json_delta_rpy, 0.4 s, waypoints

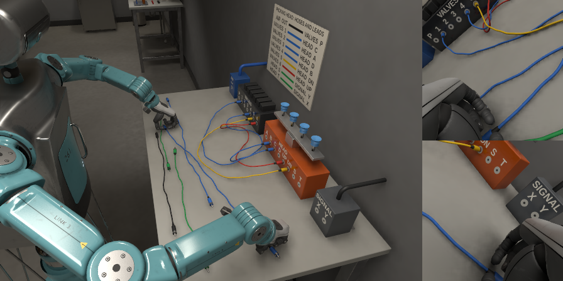R 645 -322 2, 0 0 -100, 95 30 0, 7, tips 18 31 106, 18 62 107, 7 43 74. L 437 314 2, -14 -3 -99, -96 -22 14, 6, tips 17 -32 106, 18 -62 108, 7 -44 74. Base. Camera 372 -733 716, 20 78 -60, 97 -24 0

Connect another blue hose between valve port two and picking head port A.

{"right": {"position": {"x": 0.0, "y": -0.2, "z": -6.8}, "thumb": {"thumb_x": -0.1, "thumb_y": -0.6, "thumb_z": 0.0}, "index": {"index_x": 0.0, "index_y": -0.2, "index_z": -0.1}, "middle": {"middle_x": 0.0, "middle_y": 0.0, "middle_z": 0.1}}, "left": {"position": {"x": -0.2, "y": -1.0, "z": -6.0}, "rotation": {"roll": -0.1, "pitch": -0.2, "yaw": 0.2}, "thumb": {"thumb_x": 0.0, "thumb_y": -0.1, "thumb_z": 0.1}, "index": {"index_x": 0.0, "index_y": -0.1, "index_z": 0.1}, "middle": {"middle_x": 0.0, "middle_y": 0.8, "middle_z": 0.2}}}
